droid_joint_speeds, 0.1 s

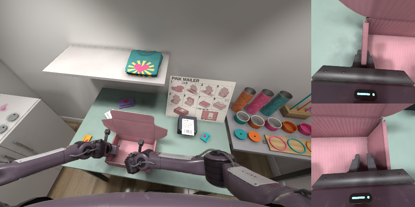R joints 33 -1 -95 64 -20 -77 116, 379 57 28, 48 -24 -84, -14 -97 20, 20. L joints 27 55 -79 89 -15 -31 83, 419 266 22, 39 -6 -92, -17 -99 0, 10. Torso joints 930. Base. Camera 126 4 835, 62 1 -78, 2 -100 0

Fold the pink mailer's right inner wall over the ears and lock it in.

[0.00, 0.22, 0.02, 0.29, -0.02, -0.07, 0.01, 0.81, 0.00, 0.02, 0.01, -0.01, -0.01, 0.03, 0.00, 0.92, 0.000, 0.000, 0.000, 0.00]
